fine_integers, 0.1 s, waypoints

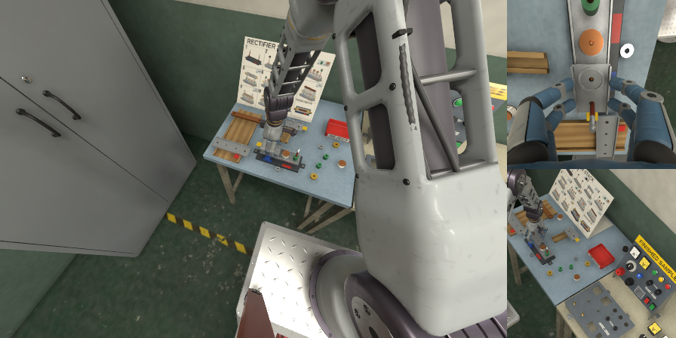R 642 280 884, 0 0 -100, -100 5 0, 50, tips 18 -33 146, 18 33 146, -18 33 146, -18 -33 146. Camera 187 210 1502, 46 15 -88, 31 -95 0
64186,27972,88377,-21622,22751,-25,5001,1838,-3271,14626,1842,3331,14614,-1842,3310,14592,-1842,-3292,14605

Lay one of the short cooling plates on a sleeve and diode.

64142,27963,88430,-21625,22753,-26,3623,1838,-2370,14426,1842,1931,14314,-1842,1910,14292,-1842,-1892,14305
